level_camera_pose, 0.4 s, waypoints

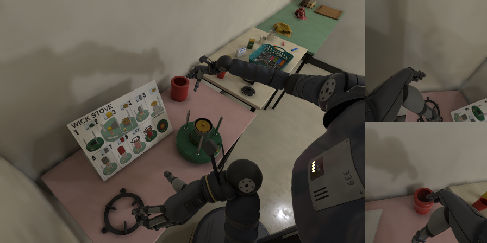R 116 663 822, -41 90 -16, -28 5 96, 96, tips 15 -12 123, 21 104 125, 4 105 125, -13 106 122, -28 103 103. L -25 486 166, -64 64 42, 54 0 84, 96, tips 15 12 123, 21 -106 124, 4 -106 125, -13 -107 122, -28 -104 102. Camera 1621, 7 77 63, 100 -10 0
R529666455459590484472505596096t500500500i500500500m500500500r500500500l500500500 L494622291436564542554500584096t500500500i500500500m500500500r500500500l500500500

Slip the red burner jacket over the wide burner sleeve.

R520679481466594498495500600096i499499501r500499500l500501499
